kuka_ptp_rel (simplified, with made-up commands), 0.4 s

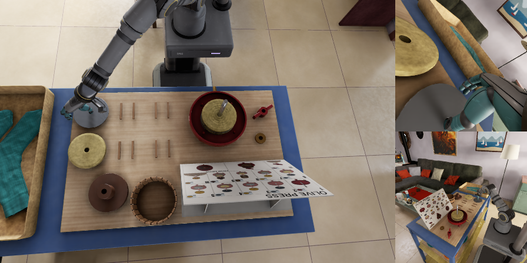R joints 27 48 -24 84 -20 18 55, 444 -433 846, 1 -6 -100, 26 -96 6, 64, tips 12 1 104, 17 77 105, 3 77 105. Torso joints 521. Base. Camera 800 -89 1692, -30 11 -95, 8 99 9

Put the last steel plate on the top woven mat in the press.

GRIP(36.5)
SET_thumb({thumb_x 0.1, thumb_y 12.2, thumb_z 0.0})
SET_index({index_x 0.0, index_y -13.2, index_z 0.0})
SET_middle({middle_x 0.0, middle_y -13.3, middle_z 0.0})
